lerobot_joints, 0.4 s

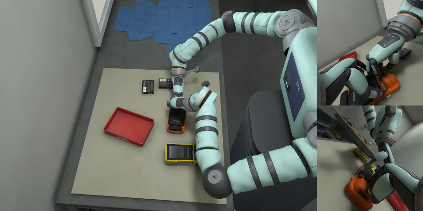R joints 47 52 -49 98 125 -53 -46, 461 -85 37, 4 39 -92, 7 92 39, 0, tips 18 38 67, 14 41 105, 5 36 62. L joints 69 30 -70 108 56 -87 122, 461 -65 49, -3 -35 -94, -100 7 0, 35, tips 13 -7 105, 13 -75 105, 5 -36 61. Torso joints 242. Base. Camera 465 594 981, 7 -58 -81, -100 -7 -3
{"right_j1.pos": 46.7, "right_j2.pos": 52.2, "right_j3.pos": -48.6, "right_j4.pos": 98.4, "right_j5.pos": 125.1, "right_j6.pos": -52.8, "right_j7.pos": -45.6, "right_grip.pos": 0, "right_thumb_x.pos": 17.9, "right_thumb_y.pos": 37.6, "right_thumb_z.pos": 67.2, "right_index_x.pos": 14.3, "right_index_y.pos": 41.1, "right_index_z.pos": 104.9, "right_middle_x.pos": 5.1, "right_middle_y.pos": 36.3, "right_middle_z.pos": 62.4, "left_j1.pos": 69.0, "left_j2.pos": 29.5, "left_j3.pos": -70.2, "left_j4.pos": 108.2, "left_j5.pos": 55.5, "left_j6.pos": -86.8, "left_j7.pos": 122.1, "left_grip.pos": 44, "left_thumb_x.pos": 13.3, "left_thumb_y.pos": -7.3, "left_thumb_z.pos": 104.7, "left_index_x.pos": 12.6, "left_index_y.pos": -74.5, "left_index_z.pos": 105.3, "left_middle_x.pos": 5.1, "left_middle_y.pos": -36.1, "left_middle_z.pos": 60.7, "t1.pos": 242.0, "forward.pos": 0.0, "left.pos": 0.0, "turn_left.pos": 0.0}

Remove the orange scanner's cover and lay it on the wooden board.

{"right_j1.pos": 46.0, "right_j2.pos": 50.9, "right_j3.pos": -49.0, "right_j4.pos": 97.1, "right_j5.pos": 124.5, "right_j6.pos": -52.5, "right_j7.pos": -46.8, "right_grip.pos": 0, "right_thumb_x.pos": 17.9, "right_thumb_y.pos": 32.6, "right_thumb_z.pos": 71.2, "right_index_x.pos": 11.3, "right_index_y.pos": 56.1, "right_index_z.pos": 106.9, "right_middle_x.pos": 5.0, "right_middle_y.pos": 36.3, "right_middle_z.pos": 63.0, "left_j1.pos": 69.1, "left_j2.pos": 29.6, "left_j3.pos": -70.1, "left_j4.pos": 108.0, "left_j5.pos": 55.6, "left_j6.pos": -86.6, "left_j7.pos": 121.9, "left_grip.pos": 43, "left_thumb_x.pos": 13.0, "left_thumb_y.pos": -6.7, "left_thumb_z.pos": 104.7, "left_index_x.pos": 12.6, "left_index_y.pos": -72.1, "left_index_z.pos": 105.4, "left_middle_x.pos": 5.1, "left_middle_y.pos": -36.3, "left_middle_z.pos": 62.0, "t1.pos": 241.2, "forward.pos": 0.1, "left.pos": 0.0, "turn_left.pos": 0.0}
